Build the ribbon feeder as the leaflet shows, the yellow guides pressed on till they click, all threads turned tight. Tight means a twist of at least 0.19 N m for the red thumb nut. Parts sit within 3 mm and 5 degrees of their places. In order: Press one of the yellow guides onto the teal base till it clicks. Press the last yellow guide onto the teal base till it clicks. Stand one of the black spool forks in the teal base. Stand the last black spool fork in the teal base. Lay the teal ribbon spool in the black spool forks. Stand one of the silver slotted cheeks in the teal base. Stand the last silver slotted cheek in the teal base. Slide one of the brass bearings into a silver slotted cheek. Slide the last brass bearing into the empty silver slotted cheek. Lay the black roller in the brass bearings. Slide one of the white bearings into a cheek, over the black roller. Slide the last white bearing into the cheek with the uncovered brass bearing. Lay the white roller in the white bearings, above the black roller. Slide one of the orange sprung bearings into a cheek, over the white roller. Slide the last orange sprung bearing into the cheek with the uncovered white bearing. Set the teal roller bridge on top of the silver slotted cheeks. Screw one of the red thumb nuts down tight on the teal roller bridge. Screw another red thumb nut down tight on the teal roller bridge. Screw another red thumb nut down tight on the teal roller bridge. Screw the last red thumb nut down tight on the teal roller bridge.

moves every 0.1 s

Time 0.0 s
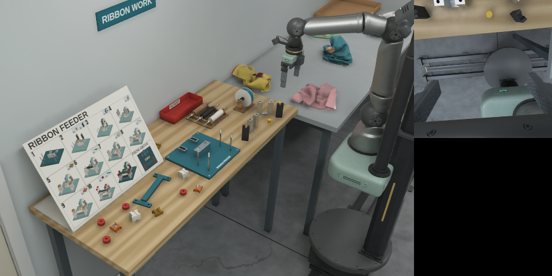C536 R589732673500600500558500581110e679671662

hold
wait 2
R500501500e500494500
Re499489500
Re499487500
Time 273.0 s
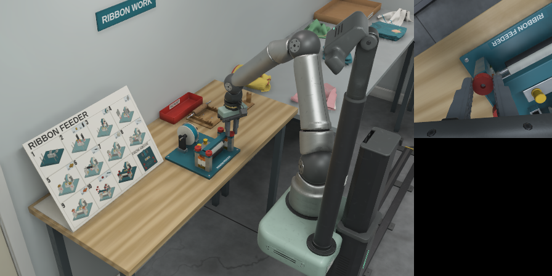C536 R528772633500600499410499457025e579654587

R500500500500549500500
R500500500500556500500
R500500500500556500500
R500500500499557499500
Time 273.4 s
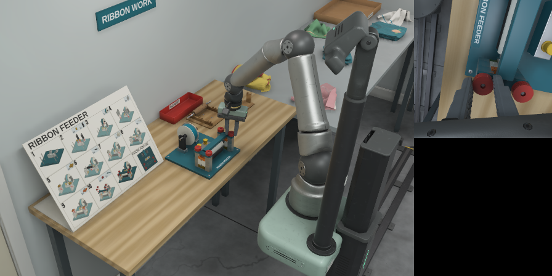C536 R528772633499600500409500541025e573653583

R500500500499557499500
R500500500500556499500
R500500500500556499500
R500500500499557499500e483500490
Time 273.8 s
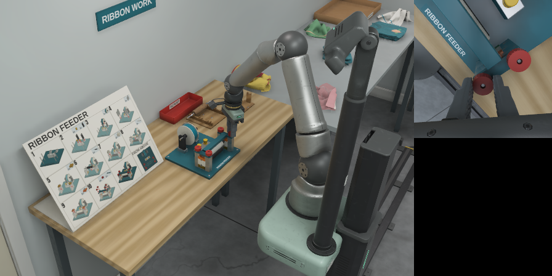C536 R528772633499600500473500596025e567652579

R500500500499557499500
R500500500499556499500
R500500500500556500500
R500500500500556500500
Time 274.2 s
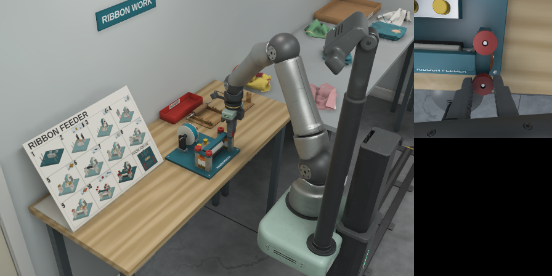C536 R528772633499600500556501583025e560652575

R500500500499557500500
R500500500499557500500
R500500500499556499500
R500500500500556499500
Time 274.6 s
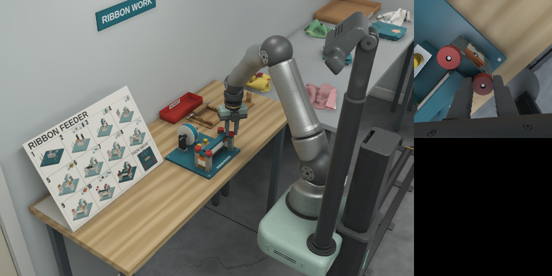C536 R528772633499600499600501510025e554652572

R500500500500557499500
R500500500500557499500
R500501500500556499500
R500501500500556499500
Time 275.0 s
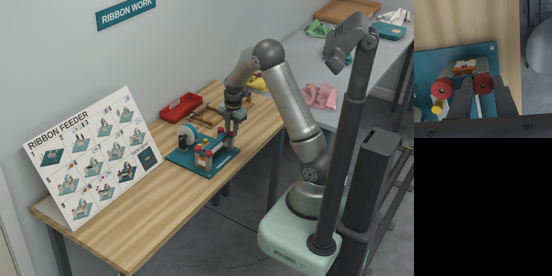C536 R528772633499600500571500430025e548654568

R500501500499557499500
R500501500499557500500
R500501500500556499500
R500501500499556499500
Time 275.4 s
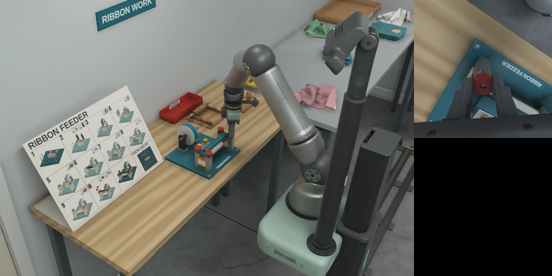C536 R528772633500600499492499400025e540656564

R500501500499556499500
R500501500500557499500
R500501500500557500500
R500501500500557500500
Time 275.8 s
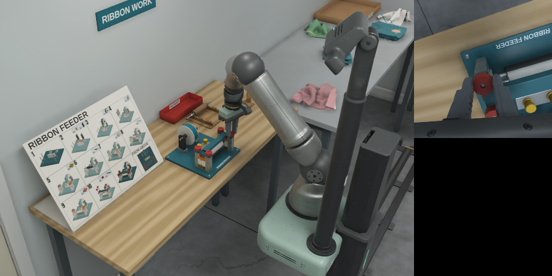C536 R528772633499600499419499442024e532661560

R500501500500553499500
R500501500500533499500e485511493
R500501500499512500500
hold
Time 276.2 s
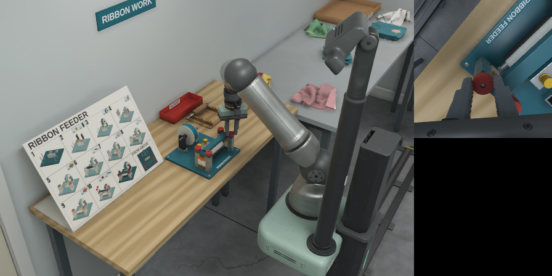C536 R528772633500600499402499479025e526665558

hold
R500501500500500500510
R500501500500500500507
hold
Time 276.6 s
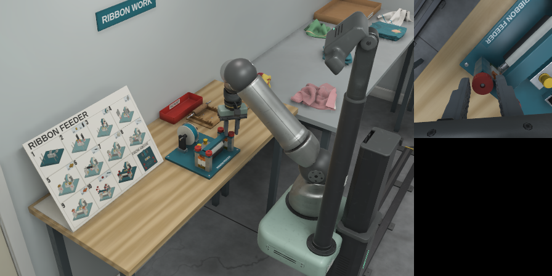C536 R528772633500600499402499479032e526665558

hold
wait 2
R501487499500497500500
R501473497500491500508
R501470494501477500500
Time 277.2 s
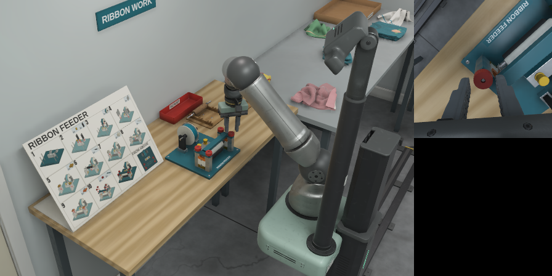C536 R528766633499600499404499473036e529661555

R501474491501464500511
R502480489500459500500
R502485489500458500507
R501489490500457500500
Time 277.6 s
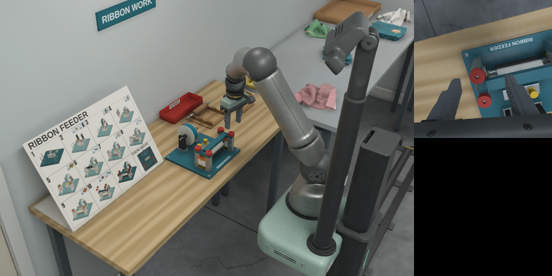C536 R529757628500600500436500423054e540652551

R502491489500457500507
R502492489500458500500
R502492489500458500507
R502493489500458500500
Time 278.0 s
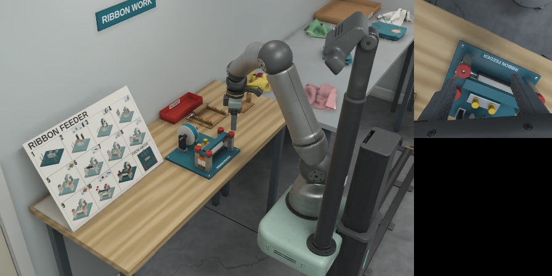C536 R529754624500600500489500401069e551646550

R502493489499457500507
R501492489499457500500
R501492489500458501507
R502493489500458501500
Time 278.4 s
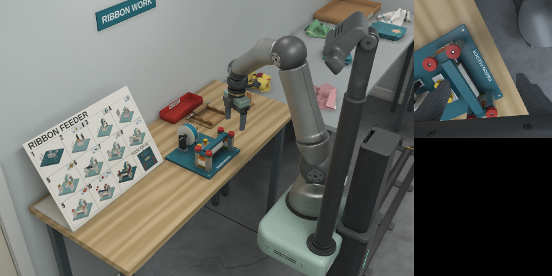C536 R530750618499600499560500420082e560642549

R502493490500458500507
R502493489500457500500
R502492489500457500507
R502492489500458500500
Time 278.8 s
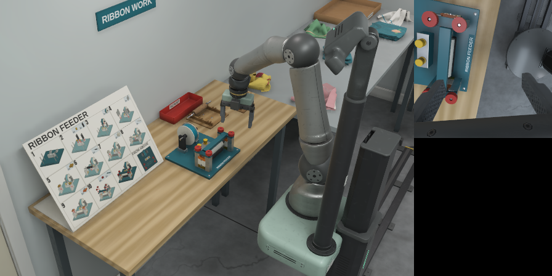C536 R531747613500600499596500474096e568640547

R501493489500458500507
R502493489500457500500
R502493489500458500506
R502493489500458501500
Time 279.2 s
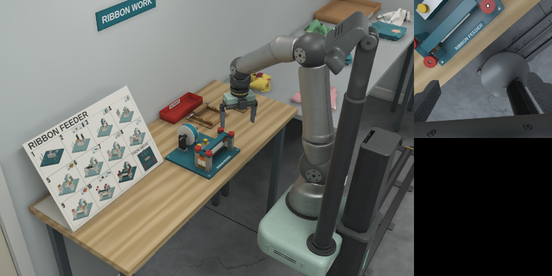C536 R531743608500600499592500538109e575638544

R501493490500461500500
R501495494500476500500
R500499498
R500500500500499500500
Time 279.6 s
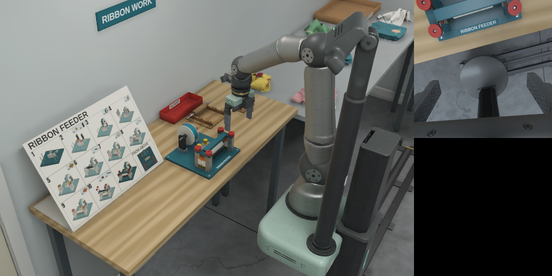C536 R532741606499600499572501570109e578638542

hold
hold
hold
hold
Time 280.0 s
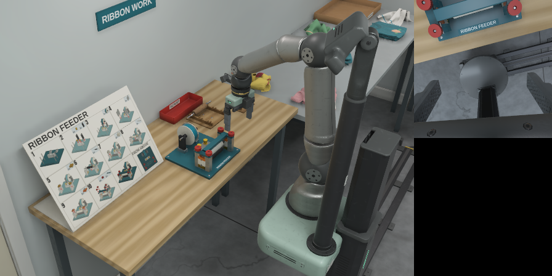C536 R532741606500600500571501570109e578638542

hold
hold
hold
hold
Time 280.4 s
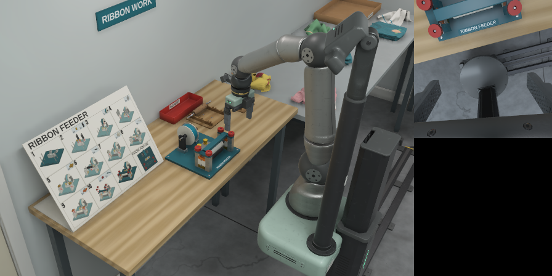C536 R532741606500600499572501570109e578638542

done
